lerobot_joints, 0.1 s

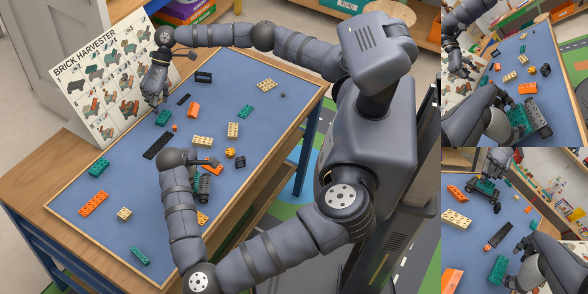R joints 80 33 -79 51 114 -74 -69, 656 -210 824, 0 0 -100, 15 99 0, 28, tips 15 17 125, 15 77 126, 6 44 74, -10 40 66, -22 39 59. L joints 66 37 -70 104 89 -66 -18, 467 40 819, -9 -1 -100, -18 98 0, 21, tips 15 -22 124, 15 -72 125, 6 -45 63, -11 -43 57, -22 -41 52. Torso joints 567. Base. Camera 191 772 1859, 17 -63 -76, -97 -25 0
{"right_j1.pos": 80.1, "right_j2.pos": 33.0, "right_j3.pos": -78.7, "right_j4.pos": 51.1, "right_j5.pos": 114.0, "right_j6.pos": -74.2, "right_j7.pos": -68.9, "right_grip.pos": 30, "right_thumb_x.pos": 15.1, "right_thumb_y.pos": 16.9, "right_thumb_z.pos": 124.7, "right_index_x.pos": 15.2, "right_index_y.pos": 76.9, "right_index_z.pos": 125.6, "right_middle_x.pos": 5.9, "right_middle_y.pos": 43.7, "right_middle_z.pos": 74.2, "right_ring_x.pos": -9.7, "right_ring_y.pos": 40.5, "right_ring_z.pos": 66.2, "right_little_x.pos": -21.5, "right_little_y.pos": 39.2, "right_little_z.pos": 59.2, "left_j1.pos": 66.3, "left_j2.pos": 37.5, "left_j3.pos": -70.1, "left_j4.pos": 104.5, "left_j5.pos": 89.1, "left_j6.pos": -65.6, "left_j7.pos": -17.9, "left_grip.pos": 22, "left_thumb_x.pos": 15.0, "left_thumb_y.pos": -21.8, "left_thumb_z.pos": 124.4, "left_index_x.pos": 14.9, "left_index_y.pos": -71.8, "left_index_z.pos": 124.8, "left_middle_x.pos": 6.1, "left_middle_y.pos": -44.6, "left_middle_z.pos": 63.5, "left_ring_x.pos": -10.5, "left_ring_y.pos": -42.5, "left_ring_z.pos": 56.7, "left_little_x.pos": -21.6, "left_little_y.pos": -41.4, "left_little_z.pos": 51.7, "t1.pos": 567.0, "forward.pos": 0.0, "left.pos": 0.0, "turn_left.pos": 0.0}

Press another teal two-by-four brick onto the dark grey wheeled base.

{"right_j1.pos": 80.1, "right_j2.pos": 32.6, "right_j3.pos": -78.7, "right_j4.pos": 50.2, "right_j5.pos": 114.1, "right_j6.pos": -74.5, "right_j7.pos": -69.3, "right_grip.pos": 30, "right_thumb_x.pos": 15.0, "right_thumb_y.pos": 16.9, "right_thumb_z.pos": 124.7, "right_index_x.pos": 15.1, "right_index_y.pos": 76.6, "right_index_z.pos": 125.6, "right_middle_x.pos": 5.7, "right_middle_y.pos": 43.8, "right_middle_z.pos": 74.1, "right_ring_x.pos": -9.7, "right_ring_y.pos": 40.5, "right_ring_z.pos": 66.3, "right_little_x.pos": -21.1, "right_little_y.pos": 39.4, "right_little_z.pos": 58.4, "left_j1.pos": 65.2, "left_j2.pos": 37.3, "left_j3.pos": -70.7, "left_j4.pos": 103.8, "left_j5.pos": 88.4, "left_j6.pos": -64.9, "left_j7.pos": -18.8, "left_grip.pos": 7, "left_thumb_x.pos": 16.1, "left_thumb_y.pos": -33.0, "left_thumb_z.pos": 122.4, "left_index_x.pos": 16.0, "left_index_y.pos": -63.2, "left_index_z.pos": 123.1, "left_middle_x.pos": 6.0, "left_middle_y.pos": -44.5, "left_middle_z.pos": 63.7, "left_ring_x.pos": -10.7, "left_ring_y.pos": -42.7, "left_ring_z.pos": 56.7, "left_little_x.pos": -21.5, "left_little_y.pos": -41.4, "left_little_z.pos": 51.0, "t1.pos": 566.5, "forward.pos": 0.0, "left.pos": 0.0, "turn_left.pos": 0.0}
